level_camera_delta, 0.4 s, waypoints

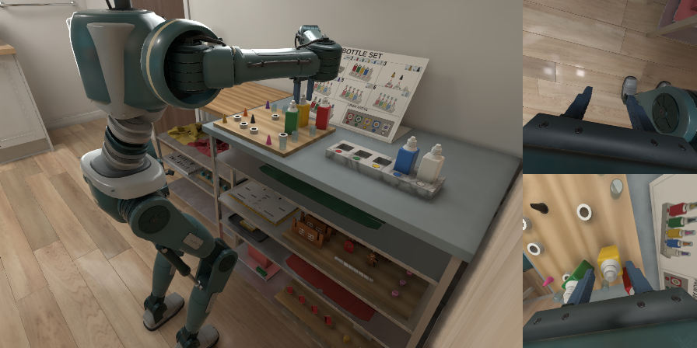R 155 329 1048, -1 100 0, 76 1 65, 56. L -450 847 1082, -1 100 -1, 71 -1 -71, 61. Base. Camera 1309, 1 53 85, 100 -1 0

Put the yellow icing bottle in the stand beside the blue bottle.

R500539500500500500500 L500500500
